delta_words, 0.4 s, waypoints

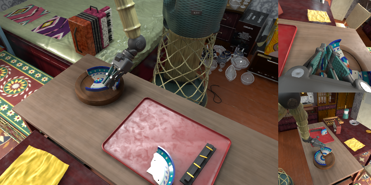R -141 709 728, -59 62 -52, -65 2 76, 6. Camera 829, 1 73 68, 100 -1 0

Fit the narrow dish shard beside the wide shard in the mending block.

R right 2 down 16 tipnear 1 tipright 1 close 6
